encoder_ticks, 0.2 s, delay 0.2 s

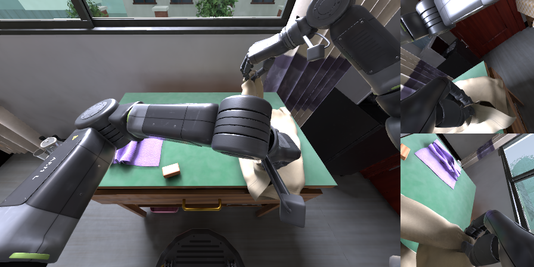R joints 106 40 -68 76 99 -76 -47, 629 -188 397, 33 -8 -94, 21 98 -1, 0, tips 16 46 121, 21 60 126, 5 60 126, -12 54 122, -28 55 109. L joints 96 2 -72 117 63 -78 37, 329 -174 314, 13 -7 -99, -26 96 -10, 0, tips 18 -47 123, 22 -58 128, 3 -49 126, -13 -47 122, -27 -49 109. Torso joints 169. Base. Head 0 39. Camera 171 -2 631, 65 0 -76, 0 -100 0
3256,2507,1270,2916,3180,1182,1514,0,16,46,121,21,60,126,5,60,126,-12,54,122,-28,55,109,3135,2068,1232,3376,2760,1161,2463,0,18,-47,123,22,-58,128,3,-49,126,-13,-47,122,-27,-49,109,169,0,0,2048,2048,2491

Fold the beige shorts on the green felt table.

3255,2512,1272,2914,3182,1180,1507,0,21,78,100,20,34,114,5,47,119,-12,54,121,-28,55,109,3136,2062,1231,3371,2758,1162,2464,0,22,-87,97,18,-26,112,5,-35,117,-13,-48,122,-27,-49,109,170,0,0,2048,2048,2491
